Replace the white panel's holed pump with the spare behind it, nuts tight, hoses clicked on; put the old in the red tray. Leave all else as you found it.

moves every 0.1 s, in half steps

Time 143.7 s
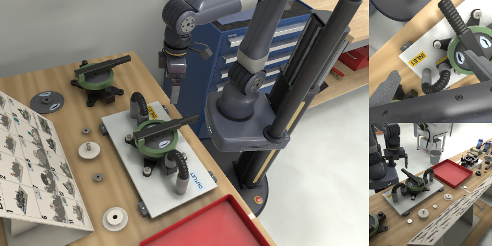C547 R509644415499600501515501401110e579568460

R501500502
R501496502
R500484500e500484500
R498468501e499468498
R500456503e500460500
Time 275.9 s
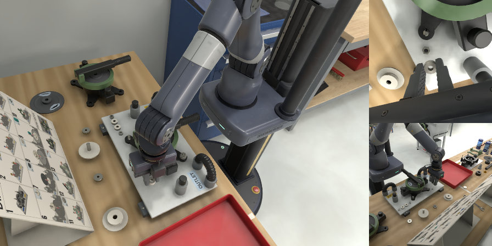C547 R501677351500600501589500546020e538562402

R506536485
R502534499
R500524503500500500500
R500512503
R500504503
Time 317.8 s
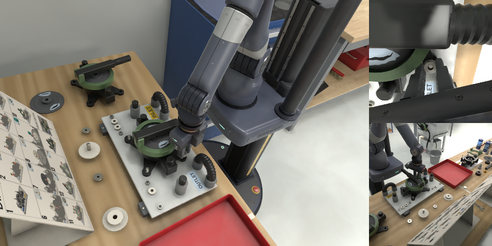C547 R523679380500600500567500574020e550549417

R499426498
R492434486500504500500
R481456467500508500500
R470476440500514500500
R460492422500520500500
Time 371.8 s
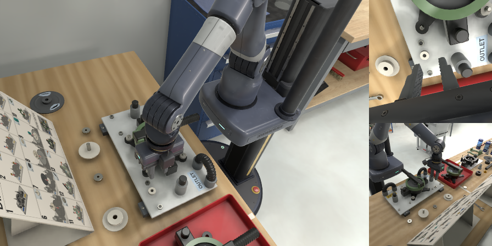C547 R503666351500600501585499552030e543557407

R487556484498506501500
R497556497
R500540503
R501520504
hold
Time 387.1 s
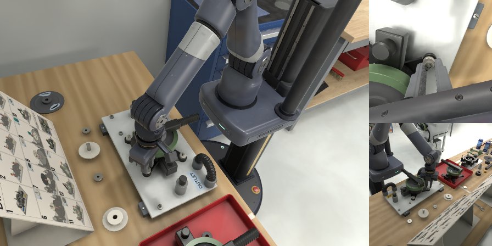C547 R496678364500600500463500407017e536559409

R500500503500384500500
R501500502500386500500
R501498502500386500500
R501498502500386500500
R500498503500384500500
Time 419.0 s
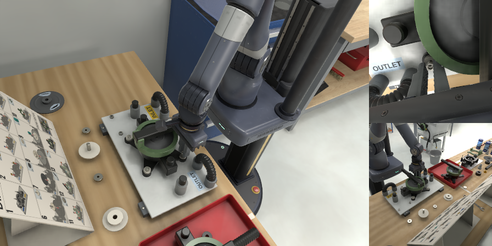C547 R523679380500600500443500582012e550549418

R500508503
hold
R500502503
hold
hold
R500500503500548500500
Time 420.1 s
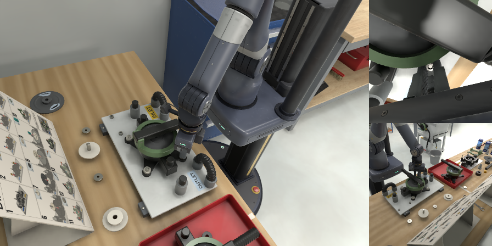C547 R524680380500600500540500592012e550549417

R500500503500614500500
R500500503502616499500
R500500503502616499500
R500500503502614499500
R500500503500614500500
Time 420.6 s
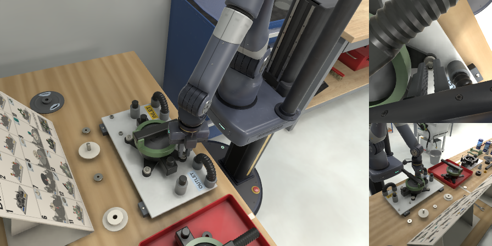C547 R523680380500600500600500508012e550549417

R500500503500616500500
R500500503502614499500
R500500503502616499500
R500500503500616500500
R500500503500614500500
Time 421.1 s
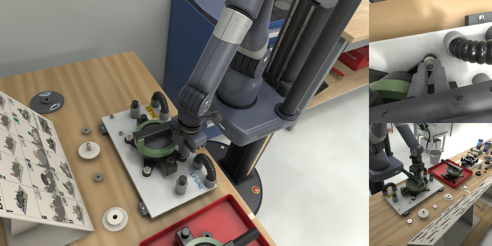C547 R523680380500600500553500415012e550549417

R500500503500614500500
R500500503500616500500
R500500503500614500500
R500500503502614499500
R500500503500616500500
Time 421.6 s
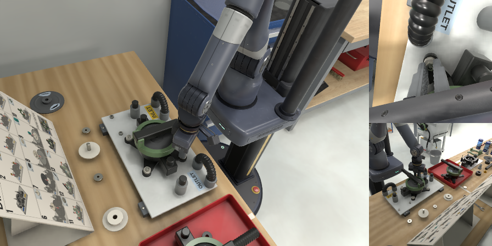C547 R523680380500600500449500414012e550549417

R500500503500614500500
R500500503500616500500
R500500503500606500510
R500500503500566500505
R500500503500516500500
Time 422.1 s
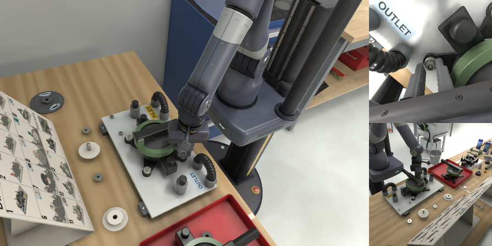C547 R523680380500600500400500490017e550549417

R500498503500456500500
R500498500500408500500
R500498500500388500500
R501500502500386500500
R501500502498384501500
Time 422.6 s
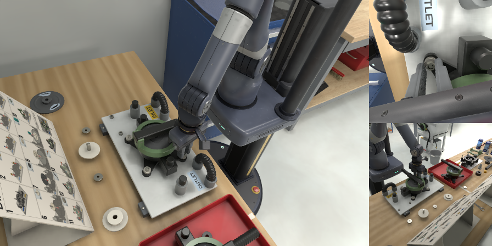C547 R523680380500600500435500424017e550549417

R500500503499384498500
R498498501500386500500
R498498501500384500500
R501500502500386500500
R501500502499384498500
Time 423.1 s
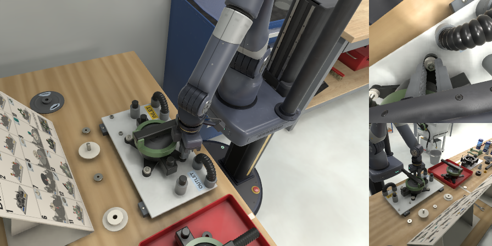C547 R523680380500600500538500407017e550549417

R501498502499384498500
R498498501498384501500
R498500501498384501500
R500500503500382500500
R500498503500384500500
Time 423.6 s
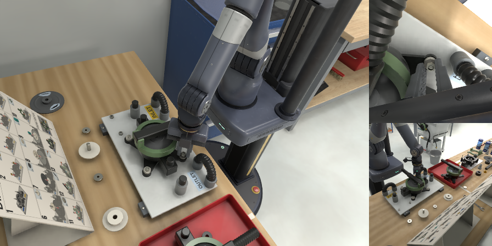C547 R523680380500600500600500492017e550549417

R501498502498386501500
R500500500498384501500
R501500502500386500500
R500498503500386500500
R498498501500384500500
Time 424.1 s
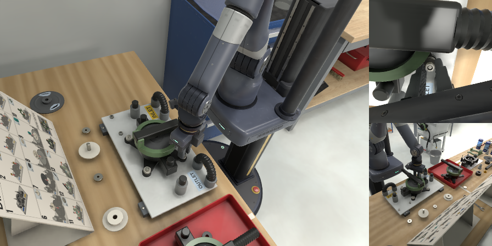C547 R523680380500600500553500585017e550549417

R498500501500386500500
R501500502498384501500
R501498502497386500500
R501498502500392500491
R498500501500432500500
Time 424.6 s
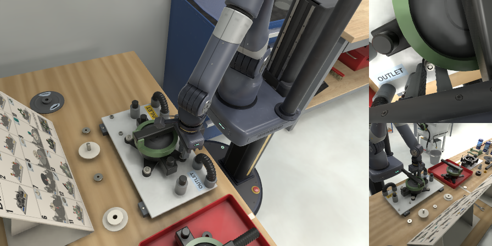C547 R523680380500600500461500592017e550549417

R500500503500476500500
R500500503
R500500503500508500500
R500500503500548500500
R500500503500592500496
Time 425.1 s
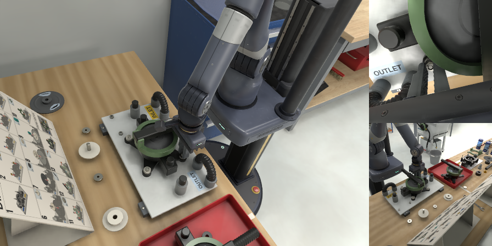C547 R523680380500600500449500586012e550549417

R500500503500614500500
R500500503500616500500
R500500503500616500500
R500500503502616499500
R500500503502614499500
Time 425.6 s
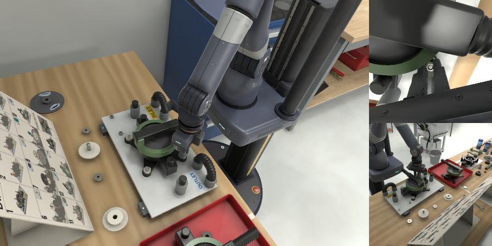C547 R523680380500600500558500581012e550549417

R500500503500616500500
R500500503500616500500
R500500503502614499500
R500500503502614499500
R500500503500616500500
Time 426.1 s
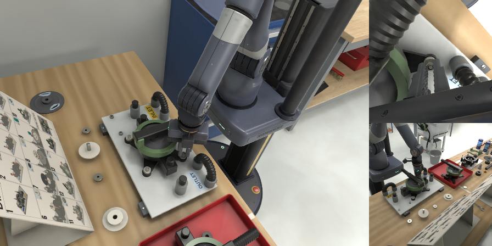C547 R523680380500600500599500486012e550549417

R500500503500616500500
R500500503500614500500
R500500503502616499500
R500500503502614499500
R500500503500616500500
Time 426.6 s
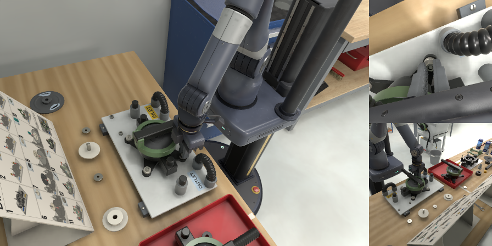C547 R524680380500600500534500406012e550550417

R500500503500616500500
R500500503500614500500
R500500503502616499500
R500500503502616499500
R500500503500616500500
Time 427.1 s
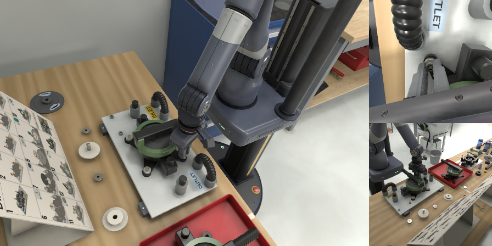C547 R523680380500600500440500420012e549550417

R500500503501616502500
R500500503503608500510
R500500503500566500505
R500500503500524500500
hold
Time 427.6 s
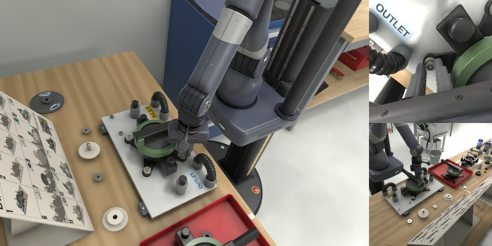C547 R523680380500600500400500492017e549550417

hold
hold
hold
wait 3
R498500501500452500500
R498500501498402501500
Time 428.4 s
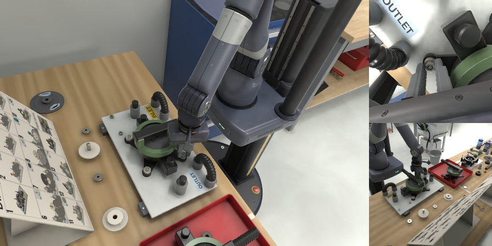C547 R523680380500600500406500467017e549550417

R501500502497386500500
R501498502500386500500
R500498503500384500500
R500498503500384500500
R500500503500386500500
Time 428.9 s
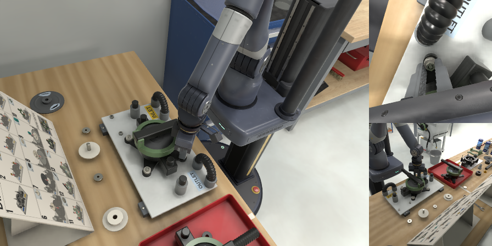C547 R523680380500600500484500401017e550550417

R501500502500386500500
R500500500500384500500
R500498500500384500500
R500498503499384498500
R500498503499382498500
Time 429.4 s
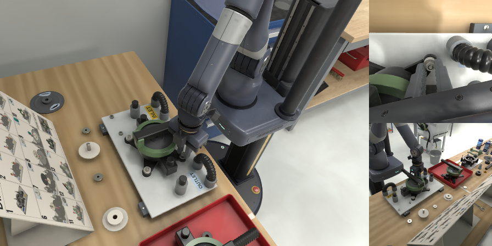C547 R523680380500600500581500441017e549550417

R500500503498384501500
R500500500498386501500
R501498502500386500500
R500498503500384500500
R498500501498386501500
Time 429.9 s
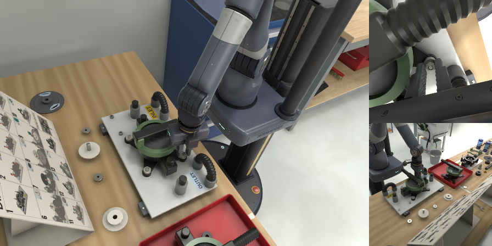C547 R523680380500600500590500544017e549550417

R500500500498382501500
R501500502500384500500
R500498503500384500500
R500498503500386500500
R500498503498384501500
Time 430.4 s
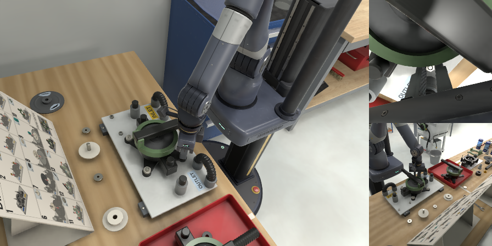C547 R523680380500600500502500600017e549550417

R501500502498386501500
R501500502500394500491
R500498500500432500500
R498498501
hold
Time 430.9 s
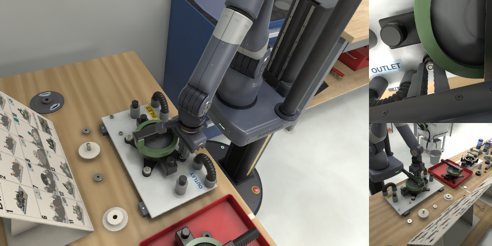C547 R523680380500600500443500582012e550550417

R498498501500508500500
R498498501500548500500
R498498501500592500500
R500498503500610500500
R500498503500614500500
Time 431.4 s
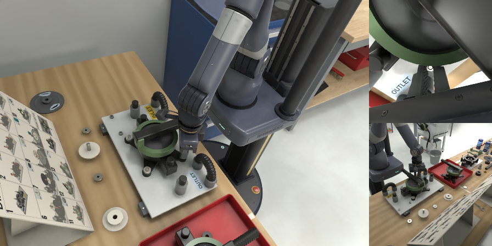C547 R523680380500600500508500600012e550550417

R500498503500616500500
R500498503500614500500
R500498503502616499500
R500498503502614499500
R500498503502616499500
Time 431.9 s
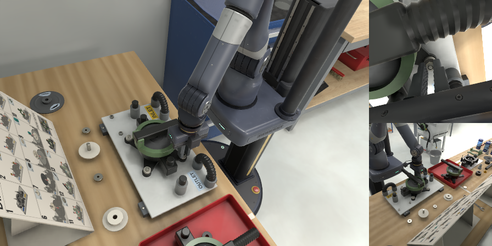C547 R523680380500600500592500539012e549550417

R500498503500614500500
R500498503500614500500
R500498503502614499500
R500498503502614499500
R500498503500616500500
